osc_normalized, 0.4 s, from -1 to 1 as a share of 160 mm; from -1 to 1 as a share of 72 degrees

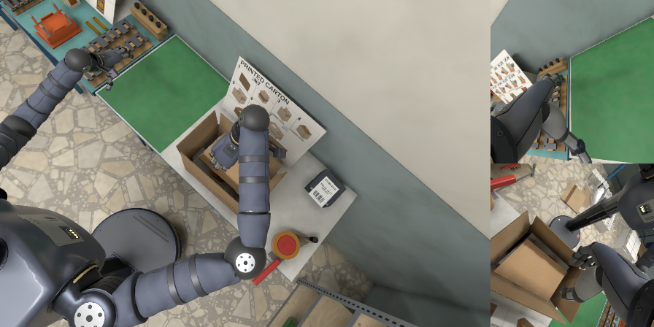R 558 -239 1193, 35 13 -93, -94 9 -34, 55, tips 15 12 124, 21 81 125, 4 82 125, -13 82 121, -27 84 109. L 628 331 1001, 0 -2 -100, -98 -20 0, 96, tips 15 36 106, 21 -130 107, 4 -130 108, -13 -131 104, -31 -125 84. Base. Camera 314 -335 1969, 30 6 -95, 56 -82 13

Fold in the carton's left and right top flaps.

[0.010, -0.033, 0.000, 0.013, 0.022, -0.056, -0.72, 0.001, -0.108, 0.000, 0.000, 0.105, 0.000, 0.000, 0.106, 0.007, 0.000, 0.091, -0.004, -0.007, 0.086, -0.026, -0.001, -0.100, -0.007, 0.037, -0.059, -0.042, -1.00, 0.000, 0.000, 0.000, 0.000, 0.000, 0.000, 0.000, 0.000, 0.000, 0.000, 0.000, 0.000, 0.000, 0.000, 0.000, 0.000, 0.000, 0.000]
